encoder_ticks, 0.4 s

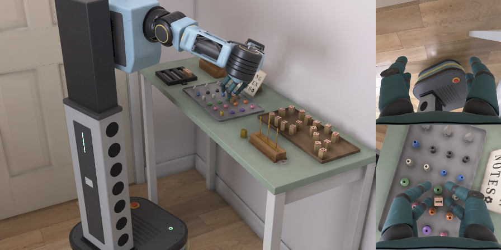R joints 5 79 -24 121 94 -63 33, 370 -248 868, 4 47 -88, 100 -8 0, 24, tips 19 -20 131, 19 20 131, -19 20 131, -19 -20 131. L joints 15 48 -102 63 -155 14 45, 145 377 465, 0 0 -100, 87 -49 0, 112, tips 19 66 131, 19 -66 131, -19 -66 131, -19 66 131. Torso joints 695. Base. Camera -977 -1303 1626, 64 61 -47, 69 -73 -1
2110,2949,1776,3429,3121,1328,2421,24,19,-20,131,19,20,131,-19,20,131,-19,-20,131,2223,2595,883,2760,284,2211,2555,112,19,66,131,19,-66,131,-19,-66,131,-19,66,131,695,0,0,2048

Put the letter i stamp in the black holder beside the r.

2110,2946,1774,3429,3117,1329,2423,14,19,-14,131,19,15,131,-19,15,131,-19,-15,131,2223,2595,883,2760,284,2211,2555,112,19,66,131,19,-66,131,-19,-66,131,-19,66,131,695,0,0,2048
